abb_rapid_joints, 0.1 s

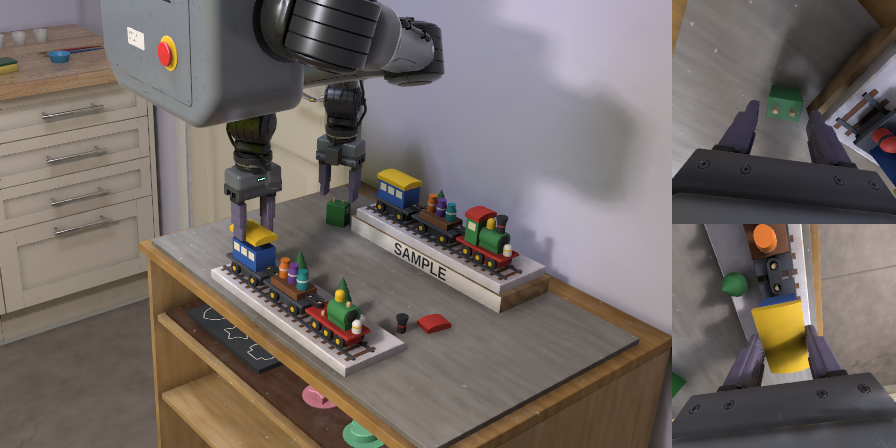R joints 71 -21 -114 99 -76 -20 121, 169 127 137, 0 0 -100, -100 -1 0, 50. L joints 82 35 -123 85 -52 -3 -15, 481 259 88, 0 0 -100, 42 -91 0, 58. Torso joints 763. Base. Camera -677 -1137 871, 58 70 -43, 78 -62 4
T_ROB_R: MoveAbsJ [71.4,-21.0,-114.0,98.7,-75.8,-19.7,120.5], vmax, fine, tool0;
T_ROB_R: g_MoveTo 49.5;
T_ROB_L: MoveAbsJ [82.2,35.5,-122.7,85.1,-52.5,-3.2,-14.7], vmax, fine, tool0;
T_ROB_L: g_MoveTo 58.4;
Set_torso [762.8];
Set_base [0.0,0.0,0.0];

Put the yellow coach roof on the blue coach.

T_ROB_R: MoveAbsJ [70.9,-21.1,-114.7,97.8,-75.1,-20.0,119.8], vmax, fine, tool0;
T_ROB_R: g_MoveTo 43.1;
T_ROB_L: MoveAbsJ [79.5,34.1,-123.0,81.8,-50.5,-3.2,-15.9], vmax, fine, tool0;
Set_base [-0.1,0.0,0.0];
